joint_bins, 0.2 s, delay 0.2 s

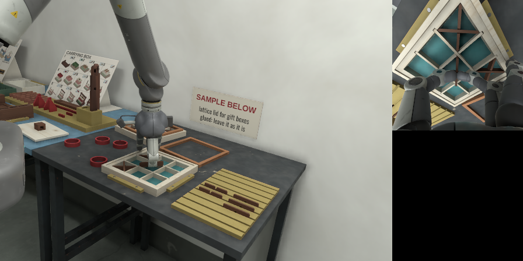R joints -15 31 12 116 -24 34 -45, 515 208 35, 8 1 -100, 26 96 3, 0, tips 0 -13 158, 30 111 168, 0 8 160, -30 110 168. Torso joints 702. Camera 175 -613 447, 49 81 -31, 87 -48 11

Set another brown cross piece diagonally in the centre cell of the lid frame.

138 131 135 128 135 124 119 0 128 128 128 128 128 128 128 128 128 128 128 128 128
